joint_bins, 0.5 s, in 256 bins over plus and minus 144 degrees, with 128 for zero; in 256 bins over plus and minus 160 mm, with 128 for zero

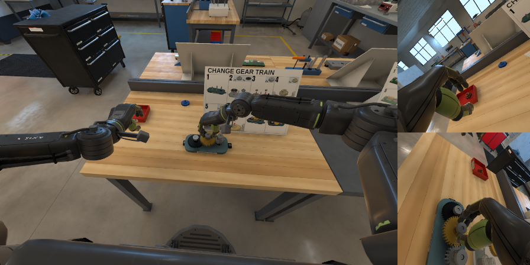R joints 86 29 -102 90 91 -39 -9, 502 -6 76, 0 0 -100, 37 93 0, 18, tips 14 30 124, 24 63 125, 6 63 125, -10 41 58, -22 41 52. L joints 97 72 -117 138 5 -68 98, 474 264 172, 50 4 -86, -86 -7 -50, 34, tips 15 -22 124, 23 -72 126, 6 -72 126, -10 -41 66, -21 -39 59. Torso joints 458. Base. Head 4 50. Camera 100 7 572, 64 4 -77, 7 -100 0

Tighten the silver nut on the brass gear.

125 126 132 138 91 110 188 10 128 128 128 128 128 128 128 128 128 128 129 127 128 129 127 128 128 128 128 128 128 128 91 128 128 128 128 128 128 128 128 128 128 128 128 128 128 128 129 128 128 128 128 128
